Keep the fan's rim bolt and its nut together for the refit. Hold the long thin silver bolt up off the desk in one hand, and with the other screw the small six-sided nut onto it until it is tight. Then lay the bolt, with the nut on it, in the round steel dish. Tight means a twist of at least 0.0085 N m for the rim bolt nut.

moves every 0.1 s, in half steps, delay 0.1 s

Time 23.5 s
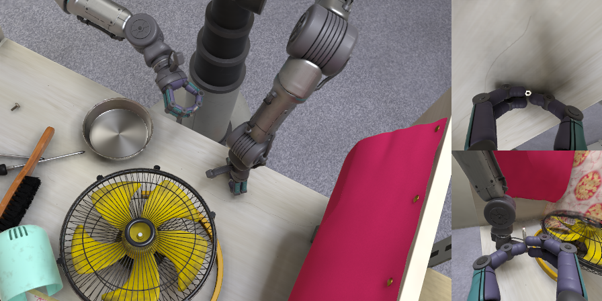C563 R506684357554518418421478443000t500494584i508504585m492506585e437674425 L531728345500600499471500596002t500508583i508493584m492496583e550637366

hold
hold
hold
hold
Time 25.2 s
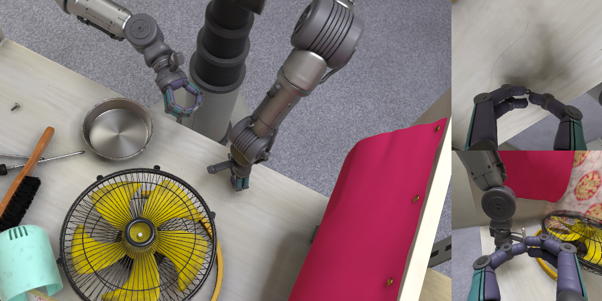C563 R506684357554518418421478443000t500493584i508504585m492505585e437674425 L531724345500600500471500596001t500508584i508494585m492497583e551633367

L498482501500502503500e514488498
L498462501500504506500
Ri500491494 L498442501499506508500
L497426503498508510500
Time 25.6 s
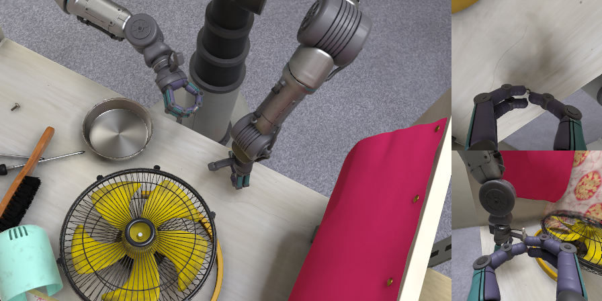C563 R506684357554518418421478443000t500493584i508504585m492505585e437674425 L531718345497600500474500596001t500508584i508494585m492497583e555627367

L495412504496510514500
L494402505497512515500
L494400505497514515500
L494400505497512515500
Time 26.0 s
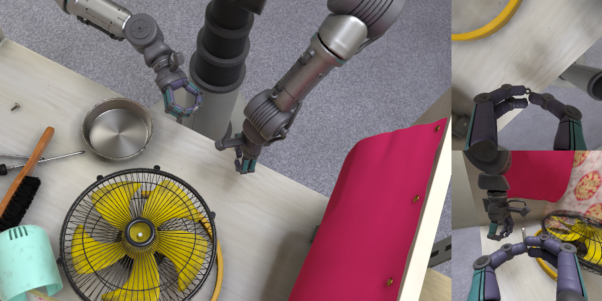C563 R506684357554518418421478443000t500494584i508504585m492505585e437674425 L530701346488599498480500598001t500508584i508494585m492497583e562616371

L492400506497512515500
L488404510497514515500
L468422521497514518500e532476523
L449446532497514518500e510484515
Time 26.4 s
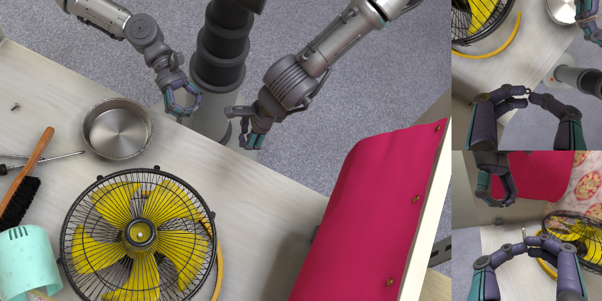C563 R506684357554518418421478443000t500494584i508504585m492505585e437674425 L526677348475597497491501600001t500508584i508494585m492497583e574605379

L440472537497512515500e488490507
L440490537497510513500e477494504
L450502531498508510500e474500501
L461510522498504507500e475502498
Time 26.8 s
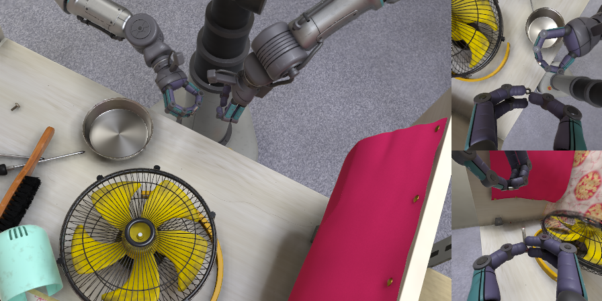C563 R506684357554518418421478443000t500494584i508504585m492505585e437674425 L514672356464593498500502600001t500508584i508494585m492497583e570604380

L475516513500502503500
L487520506
L494518502i500505497m500501500
L497514500
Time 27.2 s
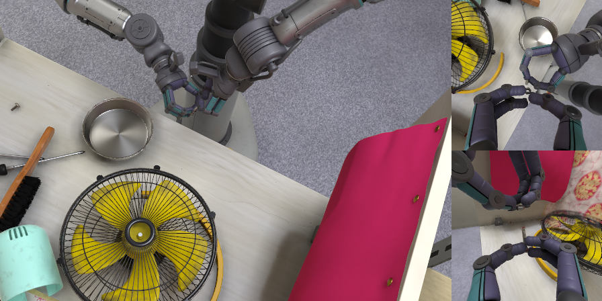C563 R506684357554518418421478443000t500494584i508504585m492505585e437674425 L509676358462593498502503600001t500508584i508494585m492497583e566605379

hold
hold
hold
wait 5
L499502498505502509500
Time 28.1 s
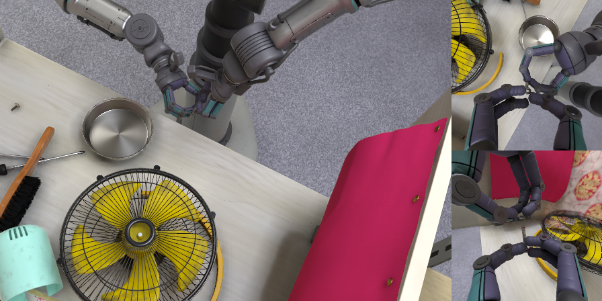C563 R506684357554518418421478443000t500494584i508504585m492505585e437674425 L509677358462593498502503600001t500508584i508494585m492498583e566605379

L499506498509502516500
L499508498506502513500
L497506500
L498504501
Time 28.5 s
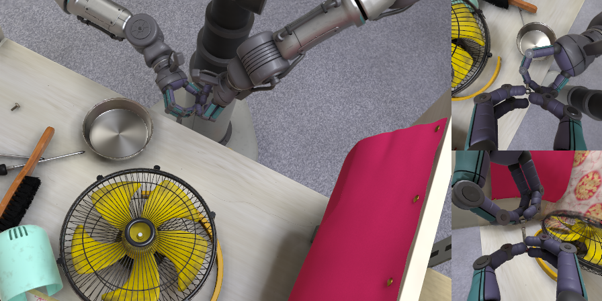C563 R506684357554518418421478443000t500494584i508504585m492505585e437674425 L508678358455589503503499600001t500508584i508494585m492498583e569609375

hold
hold
L500500500
hold
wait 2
